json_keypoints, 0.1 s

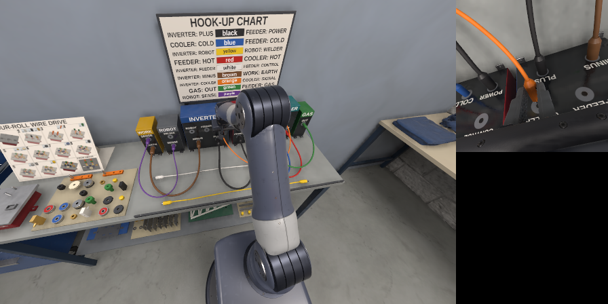R 664 82 160, 42 2 -91, -3 100 0, 18. Base. Head -8 48. Camera 20 143 718, 66 -9 -74, -14 -99 0
{"arm": {"points": [613.6, 80.2, 268.8, 664.2, 63.3, 159.7, 663.1, 101.0, 159.8]}, "base": [0.0, 0.0, 0.000], "head": [-0.140, 0.837]}

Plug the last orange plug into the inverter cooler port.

{"arm": {"points": [629.8, 78.8, 274.2, 671.1, 70.5, 161.4, 670.6, 90.5, 161.5]}}
